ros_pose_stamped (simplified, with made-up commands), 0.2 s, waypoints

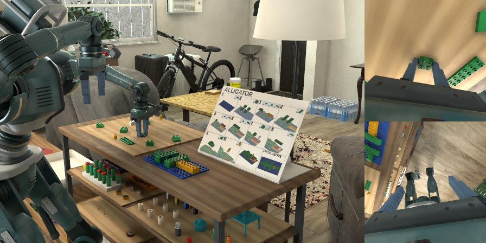R 331 -120 327, 0 0 -100, 0 -100 0, 110. L 307 464 22, -1 0 -100, -38 -92 0, 37. Base. Camera 825 -1292 590, -18 95 -27, 98 18 -1
right_pose: {position: {x: 0.3315, y: -0.1199, z: 0.3270}, orientation: {x: -1.000, y: 0.000, z: 0.000, w: 0.000}}
right_gripper: {position: 0.1100}
left_pose: {position: {x: 0.3074, y: 0.4642, z: 0.0219}, orientation: {x: -0.981, y: 0.194, z: 0.005, w: 0.000}}
left_gripper: {position: 0.0372}
base: {forward: 0.0000, left: 0.0000, turn_left: 0.000}

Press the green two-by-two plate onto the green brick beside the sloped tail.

right_pose: {position: {x: 0.3314, y: -0.1199, z: 0.3270}, orientation: {x: -1.000, y: 0.000, z: 0.000, w: 0.000}}
left_pose: {position: {x: 0.3071, y: 0.4640, z: 0.0219}, orientation: {x: -0.981, y: 0.195, z: 0.005, w: 0.001}}
left_gripper: {position: 0.0002}
base: {forward: -0.0001, left: -0.0001, turn_left: 0.001}
